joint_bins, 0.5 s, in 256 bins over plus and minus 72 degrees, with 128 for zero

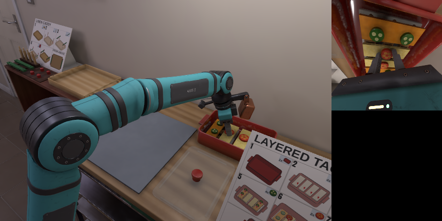R joints -8 12 90 -17 66 57, 825 49 55, 25 -24 -94, 68 73 0, 31. Camera 208 -360 620, 48 67 -57, 82 -56 3

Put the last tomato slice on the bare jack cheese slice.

128 128 128 128 128 128 104
